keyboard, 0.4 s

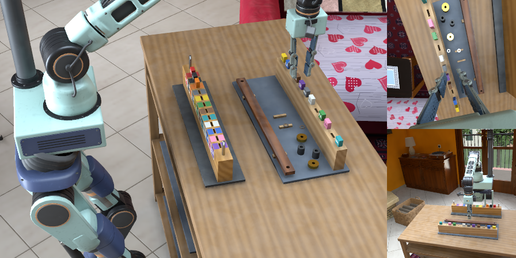R 293 999 1482, 0 100 -1, -97 -1 -24, 30. Base. Camera 1169, -1 63 77, 100 1 0

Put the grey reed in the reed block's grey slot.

> d20 f55 s2
